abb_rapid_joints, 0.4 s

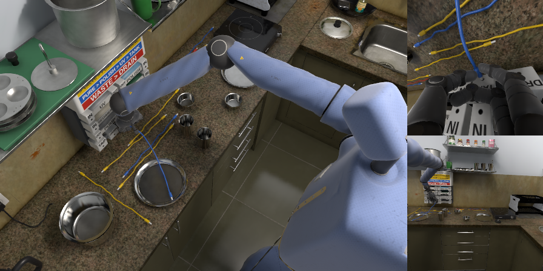R joints 94 4 -124 61 -67 -5 87, 1018 -63 137, 32 -28 -91, 46 88 -10, 0, tips 0 -7 166, 15 15 176, -15 -25 119. Torso joints 859. Base. Camera 200 567 1502, 30 -47 -83, -84 -54 0
MoveAbsJ [94.4,4.2,-123.6,61.3,-66.8,-5.4,86.6], vmax, fine, tool0;
g_MoveTo 0.0;
Set_thumb [0.0,-6.9,166.5];
Set_index [15.2,15.1,176.1];
Set_middle [-15.2,-25.1,118.7];
Set_torso [859.0];
Set_base [0.0,0.0,0.0];

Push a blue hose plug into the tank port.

MoveAbsJ [94.2,4.1,-123.7,60.7,-66.6,-5.3,86.2], vmax, fine, tool0;
Set_thumb [0.0,10.4,154.2];
Set_index [15.2,-10.2,164.7];
Set_middle [-15.2,-25.0,118.7];
Set_base [-0.2,0.1,0.0];
